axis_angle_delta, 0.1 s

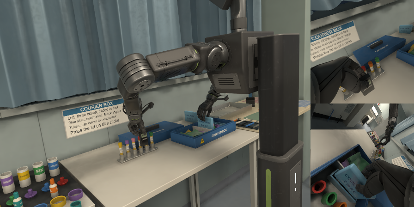R 366 -145 99, 20 2 -98, 1 100 2, 15, tips 13 28 103, 18 55 104, 3 56 104, -10 56 102, -23 55 92. L 402 295 136, -6 -38 -92, -99 16 -1, 11, tips 12 -27 105, 17 -51 106, 4 -50 105, -11 -48 102, -23 -47 92. Base. Camera -464 921 473, 76 -63 -19, -65 -75 -10

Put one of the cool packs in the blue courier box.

right position: 0.0 0.0 -0.7; rotation: -0.84 -0.54 -0.08 0.1; gripper: 0.0; thumb: 0.0 2.2 -1.0; index: -0.1 -1.5 -0.5; middle: 0.0 -0.5 -0.2; ring: 0.0 -0.3 -0.1; little: 0.0 -0.1 0.0
left position: 0.0 0.0 0.0; gripper: 0.0; thumb: -0.1 -1.7 -0.6; index: 0.0 1.1 -0.4; middle: -0.1 0.2 -0.1; ring: 0.0 0.3 -0.1; little: 0.0 0.0 0.0
base: 0.0 0.0 0.0
